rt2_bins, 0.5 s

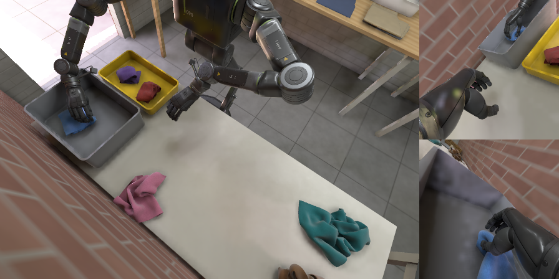R 612 -199 52, 21 33 -92, 49 78 39, 30, tips 15 23 125, 21 68 126, 4 68 125, -13 69 121, -27 71 109. L 374 139 148, 14 -6 -99, -91 38 -15, 50, tips 15 -14 124, 21 -79 125, 4 -79 125, -13 -80 122, -27 -82 110. Base. Camera 709 492 892, -38 -20 -90, -60 80 7

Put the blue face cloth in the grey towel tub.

0 130 133 130 128 128 128 144 128 122 128 128 135 128 128 135 128 128 134 128 128 135 128 128 128 128 128 128 128 122 128 128 128 128 128 128 128 128 128 128 128 128 128 128 128 128 128 128
